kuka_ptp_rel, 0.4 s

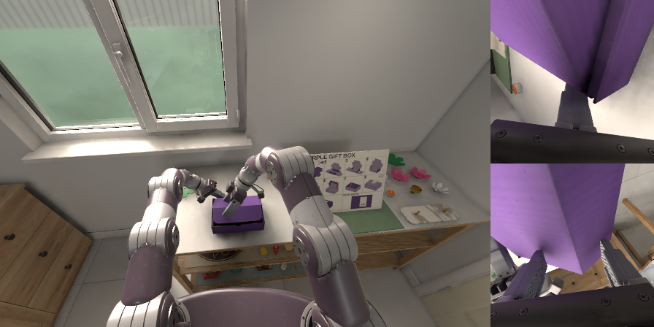R joints -19 52 5 83 -136 -53 78, 465 80 156, -23 50 -83, -97 -7 23, 75. L joints 10 83 0 54 -126 -62 139, 600 120 44, 7 -71 -70, -4 70 -71, 0. Torso joints 749. Base. Camera 29 1 829, 72 0 -69, 1 -100 0

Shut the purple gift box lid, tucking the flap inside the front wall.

R: PTP_REL {A1 -2.62, A2 -13.35, A3 15.79, A4 10.32, A5 34.57, A6 24.08, A7 -44.05}
R: GRIP(52.3)
L: PTP_REL {A1 -0.16, A2 -0.20, A3 0.27, A4 0.32, A5 0.20, A6 0.27, A7 -0.20}
